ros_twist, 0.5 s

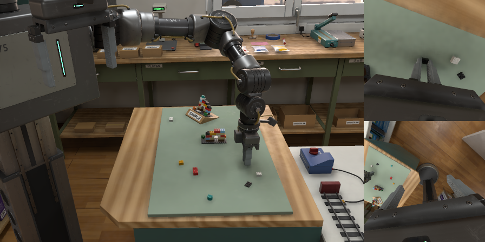R 455 -41 1362, 0 0 -100, 0 -100 0, 110. L 442 513 888, 0 0 -100, 74 -68 0, 15. Base. Camera 970 -316 1545, -63 63 -46, 72 70 -3

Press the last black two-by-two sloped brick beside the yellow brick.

right_twist: {linear: {x: 0.000, y: 0.000, z: 0.000}, angular: {x: 0.00, y: 0.00, z: 0.00}}
right_gripper: {position: 0.110}
left_twist: {linear: {x: -0.046, y: 0.006, z: 0.098}, angular: {x: 0.00, y: 0.00, z: -0.02}}
left_gripper: {position: 0.007}
cmd_vel: {linear: {x: 0.000, y: 0.000}, angular: {z: 0.000}}
